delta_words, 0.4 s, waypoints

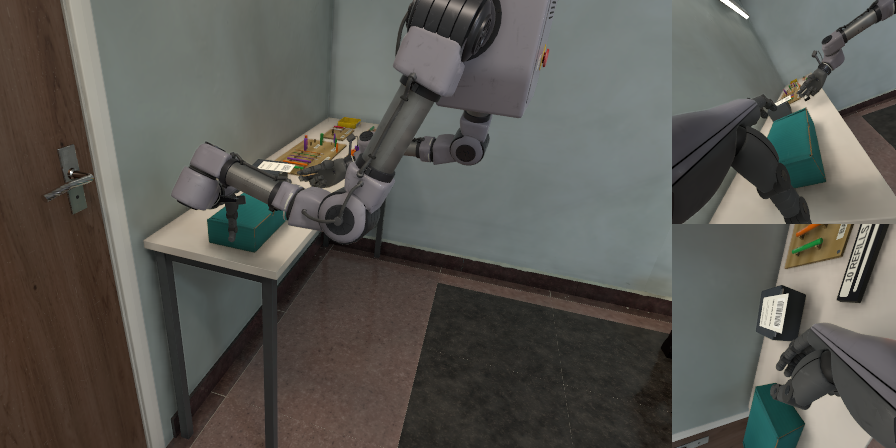R -72 523 1374, -82 -4 -58, -47 62 63, 20, tips 15 29 125, 22 65 125, 5 64 126, -11 40 66, -27 38 60. L -207 505 1017, 18 91 38, -4 39 -92, 96, tips 15 37 107, 29 -132 104, 5 -133 105, -19 -133 102, -45 -125 82. Base. Camera 624, 2 45 89, 100 -5 0

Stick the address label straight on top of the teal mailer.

R left 6 down 9 away 40 tipnear 18 cw 11 tipright 9 open 1t500500500i500501500m500500500r500500499l500500500 L left 14 down 7 near 7 tipnear 5 cw 5 tipleft 4t500499501i500500500m500500500r500500500l500500501 B500500500
